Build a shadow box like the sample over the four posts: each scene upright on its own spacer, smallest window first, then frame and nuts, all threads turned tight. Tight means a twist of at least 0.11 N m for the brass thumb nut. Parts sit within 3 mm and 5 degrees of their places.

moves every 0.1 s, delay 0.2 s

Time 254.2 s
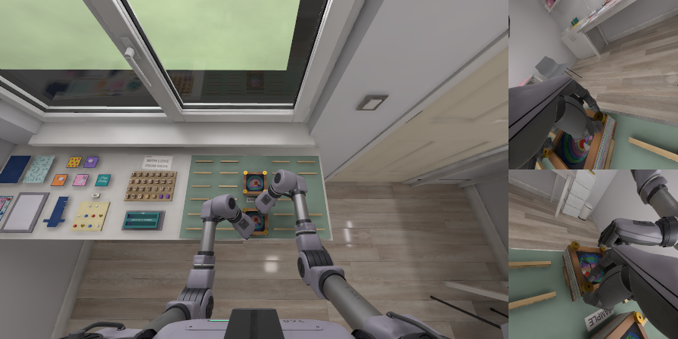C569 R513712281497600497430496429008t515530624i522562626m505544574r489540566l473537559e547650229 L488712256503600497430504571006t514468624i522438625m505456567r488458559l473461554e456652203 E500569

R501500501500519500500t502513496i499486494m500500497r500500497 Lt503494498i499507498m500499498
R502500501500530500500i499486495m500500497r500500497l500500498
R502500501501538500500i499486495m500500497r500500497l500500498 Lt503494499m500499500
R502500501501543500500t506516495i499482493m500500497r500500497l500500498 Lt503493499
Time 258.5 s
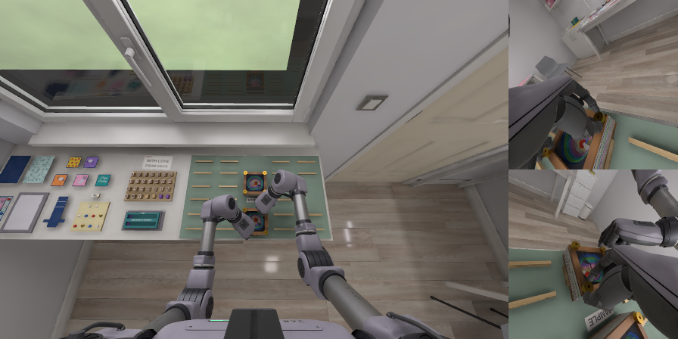C569 R513712281497600497430496428009t515529624i522563626m505544574r489540566l473538560e547650229 L488712256503600497430504571007t515468624i522438625m505455563r488458556l472459551e456652202 E500569

R500500500500514500500t503523491i498476489m500500497l500500497 Lt503493498i499507497
R501500500500525500500m500500497r500500497 Lt503494499i499506498m500500501r500500501l500501501
R502501501500535500500t505522492i498478490m500500497r500500497l500500498 Lt503495499i499505499m500500502r500500502
R503503500500541500500t504514496i499483493m500500497l500500498 Lt503492498i499508498l500501501
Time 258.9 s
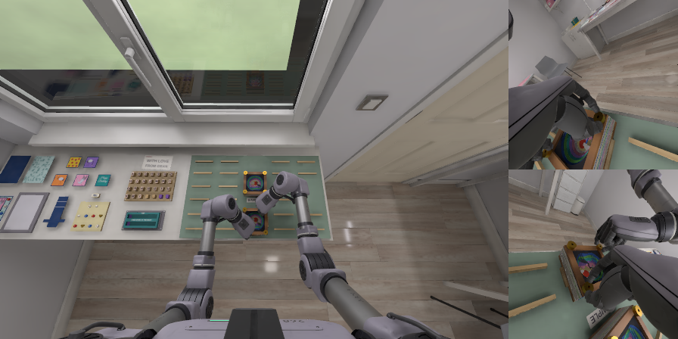C569 R513712281497600497420496440003t513533623i522560624m505544571r489540563l473538557e548651227 L488712256503600497430504571007t515469624i522438625m505455563r488458556l472459551e456652202 E500569

R503503500501544500500t505512496i499485494m500500497r500500497l500500498 Lt504490497i499509497m500501500r500500501
R503504500501546499500t506508498i499489496m500500497l500500498 Lt503492498i499508497m500500499r500500499
R503504500500545499500t507503499i500494498m500500497r500501497l500501498 Lt503494499i499506498
R504504499500544499500t507499500i500498499m500500497l500501498 Lm500500501
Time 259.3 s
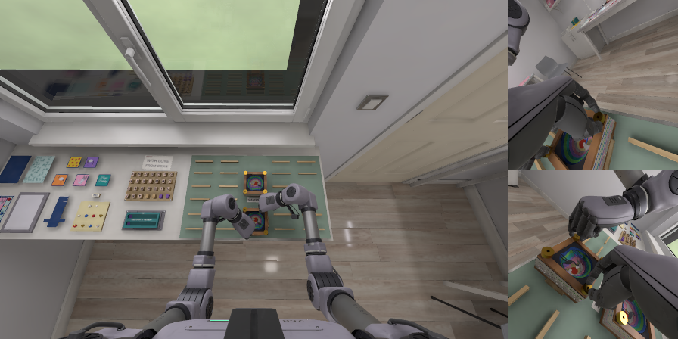C569 R513712281495600499400495494000t509539621i521555623m505544567r489540560l473538555e554653213 L488712256503600497430504571007t515468624i522438625m505456564r488458558l472461552e456652202 E500569

R503504498501545499500t506497501i500501500m500501498r500501498l500501498 Lt504492498i499508497m500500501
R503505498501541499500t505496502i500502501r500501499l500501499 Lm500500499
R502505498500532499500m500500501r500501501l500501500 Lt504493498i499507498m500500499
R501505498500520499500t503499501i500498500 Lt504491497i499509497l500499499
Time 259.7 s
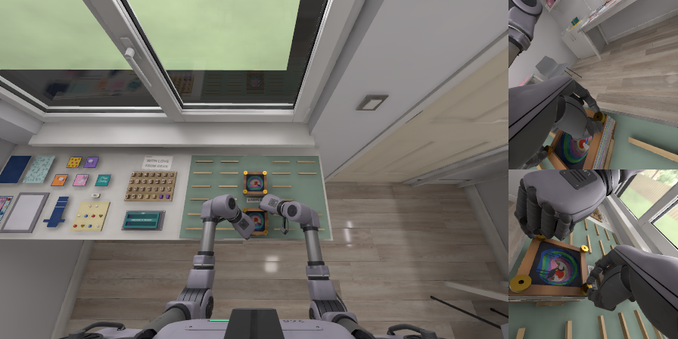C569 R514711282496600502416495555000t512537622i521556623m505544564r488542557l473539552e553652195 L488712256503600497430504571007t515468624i522438625m505456565r488458557l472461552e456652202 E500569

R500505497500509499500t503498501i500499500 Lt504488496i499512496
Li499513496m500500499
Rt502497501i500501501m500500501r500499501l500499501 Lt504485496i499515495
Ri500502501m500500503r500499502l500499502 Lt504484495i499517494r500499499
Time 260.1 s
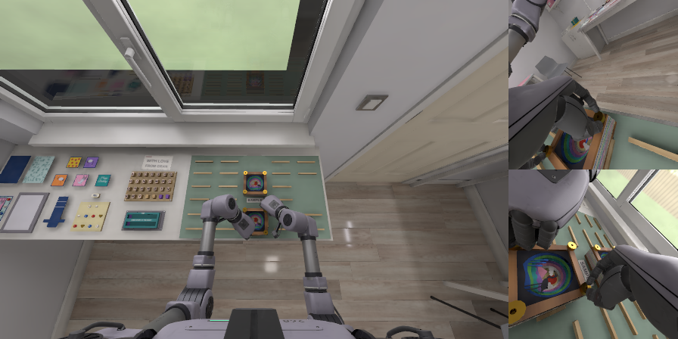C569 R514711282497600503432495573000t513537622i521556624m505544565r488542558l472540552e549651187 L488713256503600497430504571006t515468624i522438625m505456564r488458557l472460551e456652202 E500569

Rt502496501i500503501r500499502l500499502 Li499516494
R500505497499498500500t502493502i501507502m500499504r500499504l500499503 Lt504486496i499514495
Rt502490502i501511502m500500506r500499505l500499505 Lt504488497i499512496
R500506497500497499500t501489502i501512502m500500506r500499505 Lt504489497i499511496
R499506497500492499500t501488502i501510501l500500503 Lt504490497
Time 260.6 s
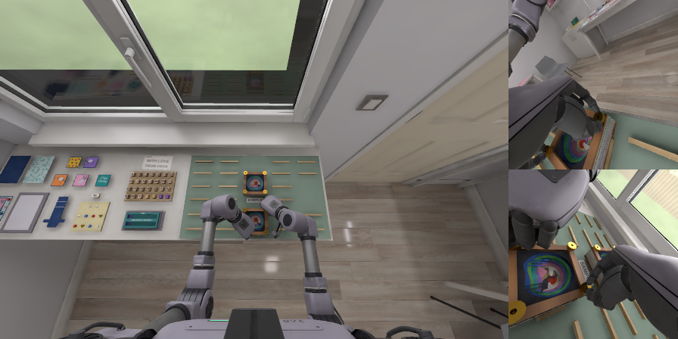C569 R514711282496600503432495573000t514536622i521556624m505544568r489541561l473538555e550651187 L488712256503600497430504571006t515468624i522438625m505456563r488457556l472460551e456652202 E500569

R500506497499482500500t501487502i500503500 Lt504491498i499510497
R501506497499469500500t501486503 Li499509497
R500501501500456500500t500496501
R499499502500448500500t500502500 Lt504491498
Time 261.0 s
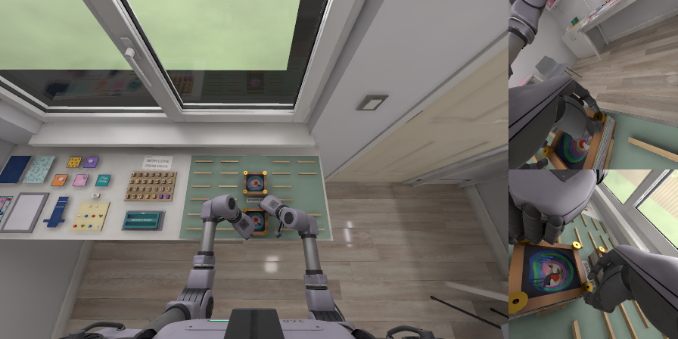C569 R514713281497600502423496563015t515526624i522568626m505544574r489540566l473538559e551652190 L488712256503600497430504571006t515468624i522438625m505456563r488457556l472460551e456652202 E500569

R499499502500445500500 Lt504492498i499508498
R498500501499445500500 Li499507498
R497500501499444500500
R497499500499450500500t500501500 Lt503494498i499506498m500500501r500501501
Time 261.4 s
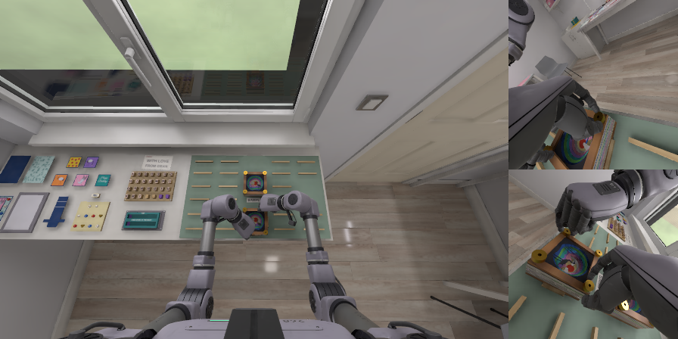C569 R514713281496600501400496499017t515524625i522568626m505544574r489540566l473538559e554653209 L488712256503600498430504571007t515469624i522438625m505456563r488457556l472460551e456652202 E500569

R497499499499461500500 Lt503495499m500500502r500501502l500501501
R498499498499475500500 Li500505498r500501502l500501502
R499499499499489500500 Lt503492498i499508497m500500502
R500500500 Lt503490497i499509497m500499500l500499500
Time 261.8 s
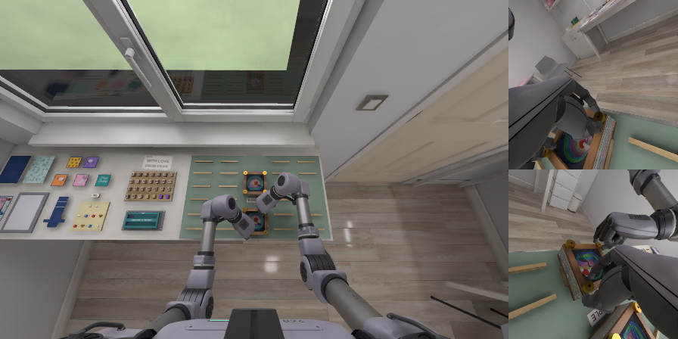C569 R513713281497600498425496434016t515525625i522568626m505544574r489540566l473538559e548651227 L488712256503600497430504571007t515469624i522438625m505456564r488457557l472460551e456652202 E500569

Lt503487496i499512496m500500499r500500499
Lt504485496i499514496m500500498l500500498
Li499515495r500499498l500500499
Rt500502500i500498500 Ll500500499
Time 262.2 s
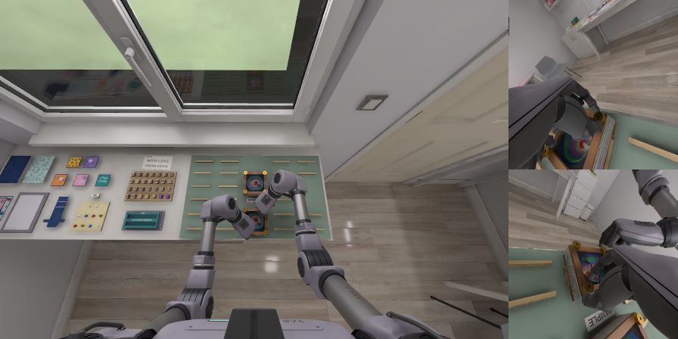C569 R513713281497600497431496427016t515525625i522568626m505544574r489540566l473538559e547650229 L488712256503600497430504571006t515468624i522438625m505455564r488458557l472460552e456652202 E500569

Rt500506500i500495500 Lt504488497i499512496
R500500500500501500500 Lt504491497i499509497
Rt500505499i500496499 Lt503494498i499506498
R500500499500502500500t501515495i499485495m500500498r500500498l500500498 Lt503495499i499505499m500500501r500501501l500500501
Rt502518494i499482493m500500497r500500497 Lt503496499i499504499m500500502r500501502l500501502
